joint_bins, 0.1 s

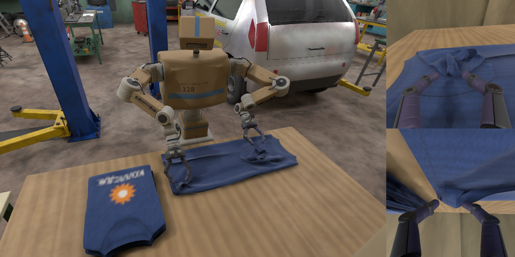R joints 104 27 -122 92 -40 -34 59, 612 -231 825, 74 0 -68, 0 100 0, 45, tips 0 -31 146, 0 31 147. L joints 87 37 -121 132 -52 -96 -104, 456 240 827, 93 1 -36, 1 -100 -1, 45, tips 0 31 146, 0 -31 147. Torso joints 388. Base. Camera 1239 -354 1574, -78 22 -59, 26 96 2

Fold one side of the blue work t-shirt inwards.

130 127 130 127 123 132 130 91 128 128 128 128 128 128 121 140 144 131 145 140 96 91 128 128 128 128 128 128 128 128 128 128
